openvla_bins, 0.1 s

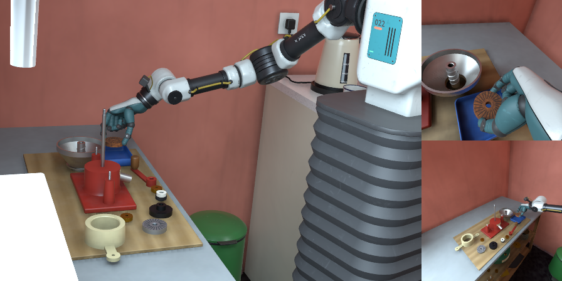R -284 -5 1876, -23 97 -12, -94 -19 28, 33, tips 15 13 124, 14 77 125, 6 45 62, -10 43 56, -22 42 51. Base. Camera 714, 8 -94 -33

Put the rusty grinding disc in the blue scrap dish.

129 128 128 129 130 128 46 128 128 128 128 128 128 128 128 128 128 128 128 128 128 128 128 128 128
